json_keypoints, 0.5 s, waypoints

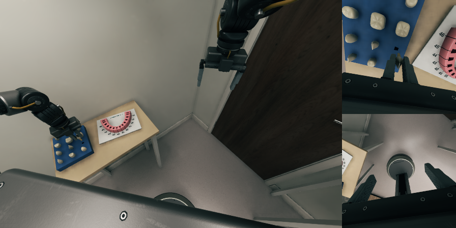R 520 -84 422, 0 0 -100, 0 -100 0, 110. L 360 584 98, 0 0 -100, 77 -64 0, 16. Base. Camera 125 14 698, 63 11 -77, 18 -98 0
{"right": {"points": [519.8, -84.1, 542.3, 519.8, -19.2, 422.2, 519.8, -149.2, 422.4]}, "left": {"points": [359.3, 584.5, 218.1, 373.6, 572.7, 98.2, 346.0, 595.9, 98.1]}, "base": [0.0, 0.0, 0.000]}

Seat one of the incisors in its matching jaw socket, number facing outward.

{"right": {"points": [520.5, -84.4, 542.0, 520.5, -19.4, 421.9, 520.5, -149.4, 422.0]}, "left": {"points": [435.4, 490.1, 245.6, 451.7, 492.4, 125.7, 419.3, 487.8, 125.6]}, "base": [-0.2, 0.0, 0.000]}
